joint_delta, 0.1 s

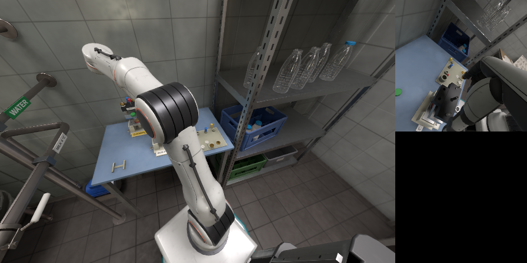R joints -4 18 76 -84 136 61, 563 -90 1059, -8 2 -100, -40 -92 1, 97, tips 21 -15 175, 22 143 178, 8 62 114, -14 58 94, -30 55 84. Torso joints 391. Base. Camera 4 103 1461, 54 -46 -70, -65 -76 0

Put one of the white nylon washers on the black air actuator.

R500500500500500500499t500501500i499505498m501500495r500500500l500500500 B500500500
